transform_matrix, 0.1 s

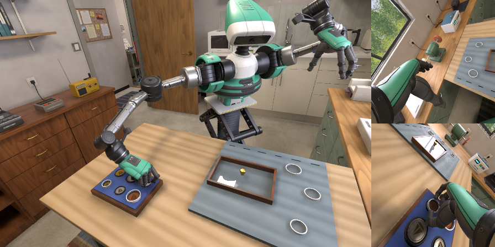R 370 -649 36, -2 2 -100, 64 77 0, 21, tips 16 21 107, 17 70 108, 7 45 63, -10 43 56, -22 42 51. L 493 27 363, 0 0 -100, -100 0 0, 96, tips 15 12 123, 21 -106 124, 4 -106 125, -13 -107 122, -28 -104 102. Base. Camera 905 -671 564, -81 31 -49, 39 92 -8
right matrix: -0.767 0.642 -0.020 0.370 0.641 0.767 0.023 -0.649 0.031 0.005 -1.000 0.036; gripper: 0.021; thumb: 0.016 0.021 0.107; index: 0.017 0.070 0.108; middle: 0.007 0.045 0.063; ring: -0.010 0.043 0.056; little: -0.022 0.042 0.051
left matrix: 0.001 -1.000 0.000 0.493 -1.000 -0.001 -0.001 0.027 0.001 0.000 -1.000 0.363; gripper: 0.096; thumb: 0.015 0.012 0.123; index: 0.021 -0.106 0.124; middle: 0.004 -0.106 0.125; ring: -0.013 -0.107 0.122; little: -0.028 -0.104 0.102
base: 0.000 0.000 0.000

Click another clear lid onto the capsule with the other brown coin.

right matrix: -0.767 0.642 -0.020 0.370 0.641 0.767 0.023 -0.649 0.030 0.005 -1.000 0.035; gripper: 0.006; thumb: 0.016 0.026 0.106; index: 0.018 0.064 0.106; ring: -0.011 0.043 0.057; little: -0.022 0.042 0.052
left matrix: 0.001 -1.000 0.000 0.493 -1.000 -0.001 0.000 0.027 0.000 0.000 -1.000 0.363
